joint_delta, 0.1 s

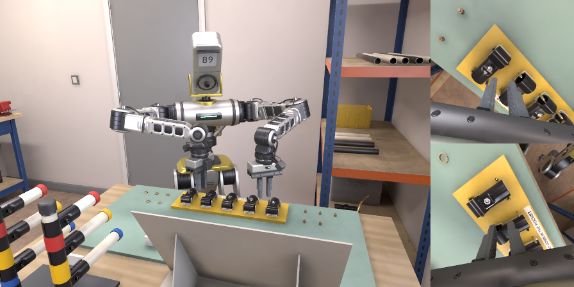R joints 102 30 -102 105 -82 81 31, 415 -86 87, 0 0 -100, -67 74 0, 20. L joints 102 24 -107 76 103 -81 54, 525 123 87, 0 0 -100, 8 -100 0, 20. Torso joints 403. Base. Camera 1484 -220 582, -94 17 -29, 18 98 -2

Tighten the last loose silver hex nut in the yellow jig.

R496517507515496507245500 L512493486511513510765500 T499 B500500500
